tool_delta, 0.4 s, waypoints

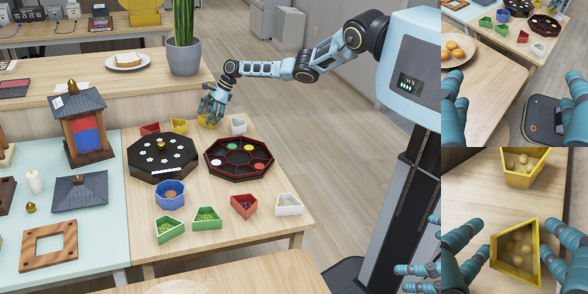R -53 764 1313, -48 85 -22, -41 0 91, 69, tips 19 -43 131, 19 42 131, -19 36 131, -19 -36 132. L 350 515 422, -54 54 65, 69 -15 70, 112, tips 19 66 131, 19 -66 131, -19 -66 131, -19 66 131. Base. Camera 1611, 0 57 82, 100 0 0

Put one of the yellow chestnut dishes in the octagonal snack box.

R507493484497500504501t500500499i500500500m500485499r500514499 L500500500500500500500 B500500500
